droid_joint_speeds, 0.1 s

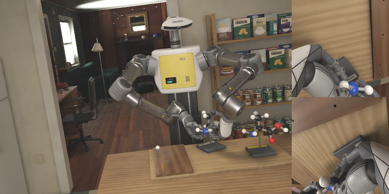R joints 77 25 -119 115 -17 -59 -56, 519 129 115, 73 67 8, -2 14 -99, 13, tips 16 36 134, 26 65 135, 7 65 135, -11 43 72. L joints 77 46 -87 70 132 -88 66, 583 175 135, -82 -53 -21, -16 -14 98, 13, tips 16 -34 134, 25 -63 135, 6 -63 135, -11 -47 60. Torso joints 814. Base. Camera 2174 164 648, -97 -18 -19, -16 98 -12

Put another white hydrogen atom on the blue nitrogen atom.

[0.01, -0.01, 0.01, -0.02, 0.01, 0.02, 0.00, 0.88, 0.000, 0.000, 0.000, 0.000, 0.000, 0.000, 0.000, 0.000, 0.000, 0.000, 0.000, 0.000, 0.00, 0.00, 0.00, 0.04, 0.00, 0.02, 0.02, 1.00, 0.000, -0.015, -0.010, 0.000, 0.000, 0.000, 0.000, 0.000, 0.000, 0.000, 0.000, 0.000, 0.000, 0.000, 0.000, 0.00]
